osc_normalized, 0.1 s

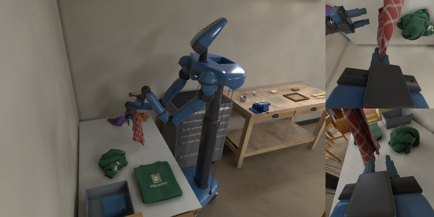R 577 -168 185, 2 94 -35, 100 -2 0, 34. L 571 -73 366, 48 -19 -86, 29 96 -6, 6. Base. Camera 733 1431 1206, -24 -85 -48, -97 25 3

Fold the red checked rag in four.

[-0.014, 0.051, -0.021, 0.032, 0.001, -0.001, 0.27, 0.000, 0.000, 0.000, 0.000, 0.000, 0.000, 1.00, 0.000, 0.000, 0.000]
